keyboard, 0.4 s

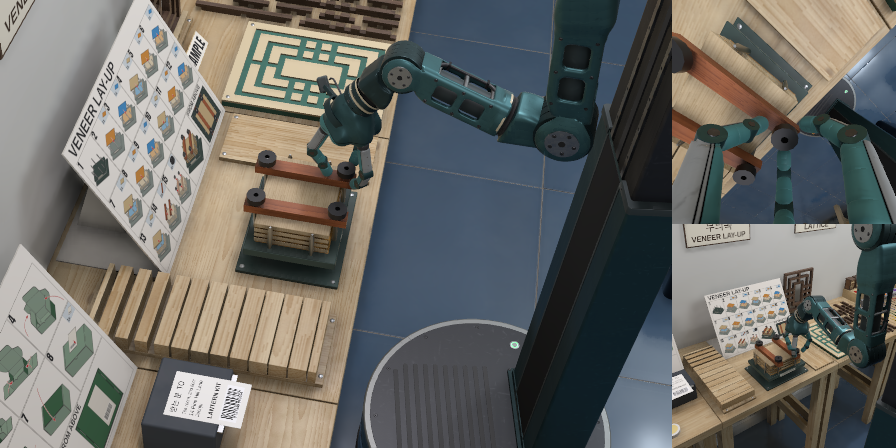R 113 1357 1312, 0 100 0, 100 0 1, 43, tips 0 -30 152, 26 15 152, -26 15 152. Base. Camera 1487, 5 75 66, 100 -7 0

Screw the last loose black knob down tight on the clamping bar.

> d10 r4 w20 q24
